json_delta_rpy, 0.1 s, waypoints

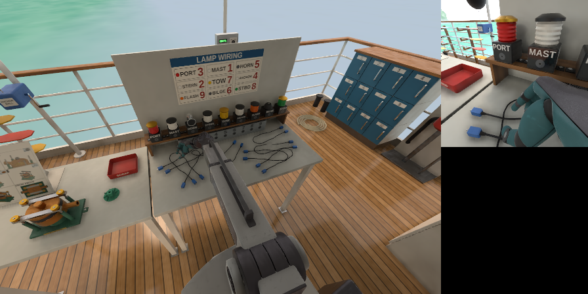R 748 65 94, -6 62 -78, 100 9 0, 14, tips 14 25 122, 15 70 123, 6 36 87, -9 32 78, -18 32 70. Base. Camera 27 135 836, 64 -31 -71, -44 -90 0

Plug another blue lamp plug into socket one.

{"arm": {"position": {"x": -3.4, "y": 16.0, "z": -7.8}, "rotation": {"roll": 1.0, "pitch": 0.5, "yaw": 4.8}, "grip": 0.14, "thumb": {"thumb_x": 0.0, "thumb_y": 0.1, "thumb_z": 0.1}, "index": {"index_x": 0.1, "index_y": 0.9, "index_z": 0.0}, "middle": {"middle_x": -0.1, "middle_y": 0.0, "middle_z": -0.9}, "ring": {"ring_x": 0.1, "ring_y": -0.1, "ring_z": -0.4}, "little": {"little_x": 0.4, "little_y": 0.1, "little_z": 0.4}}, "base": {"forward": 0.2, "left": 0.1, "turn_left": 0.0}}
